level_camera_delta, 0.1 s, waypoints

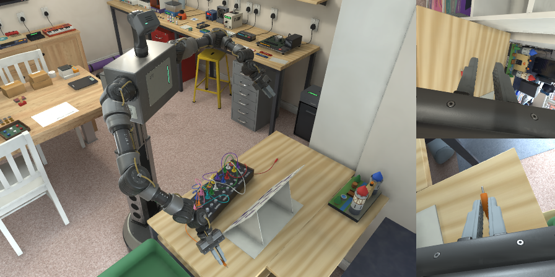R 38 1245 749, 49 73 -48, -79 14 -60, 10. L 362 989 1672, 65 71 -29, 46 -67 -59, 24. Base. Camera 2115, -1 62 79, 100 2 0

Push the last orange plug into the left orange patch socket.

R490475515520512487490 L500500499 B500500500
